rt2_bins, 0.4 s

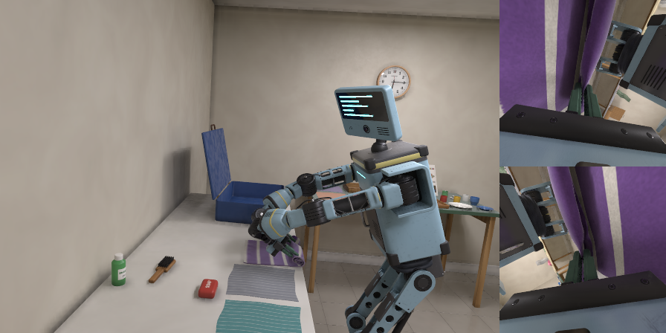R 419 -96 31, -83 0 -55, 55 1 -83, 6. L 413 83 32, -84 -2 -55, -55 -1 84, 7. Base. Camera 516 1604 662, 8 -98 -16, -99 -9 6

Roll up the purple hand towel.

0 138 128 128 127 127 130 254 138 128 127 128 128 128 255 128 128 128
